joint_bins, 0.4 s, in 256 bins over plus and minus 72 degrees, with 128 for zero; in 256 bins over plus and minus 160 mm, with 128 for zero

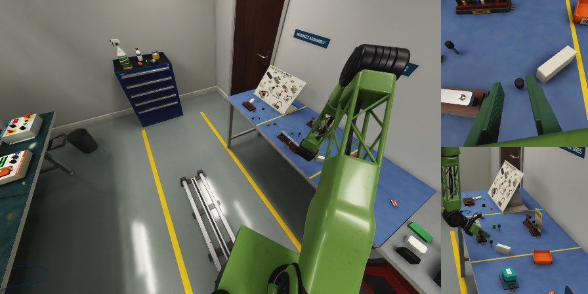R joints -3 57 123 -155 52 -5, 879 -39 76, 72 -30 -63, -33 -94 8, 33. Torso joints 816. Base. Camera 9 230 892, 58 29 -76, 45 -89 0

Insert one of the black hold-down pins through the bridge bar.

129 130 129 123 134 137 81 128 128 128 128
